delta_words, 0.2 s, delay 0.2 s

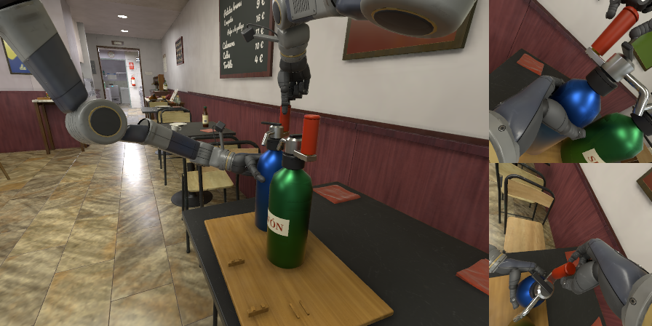R 115 59 660, 1 100 -1, 30 0 95, 21, tips 15 22 124, 15 72 126, 6 43 72, -9 40 63, -21 38 57. L 92 235 613, 62 21 -76, -78 0 -63, 86, tips 15 7 123, 21 -95 126, 4 -94 127, -13 -94 123, -28 -93 108. Base. Camera 409, 1 32 95, 100 -2 0

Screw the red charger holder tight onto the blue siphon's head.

R right 1 away 1 ccw 40t500500500i500500500m500501502r500501502l500500502 L right 0 tipaway 0 close 15t497453499i500517502m501524496r501507500l501506502 B500500500
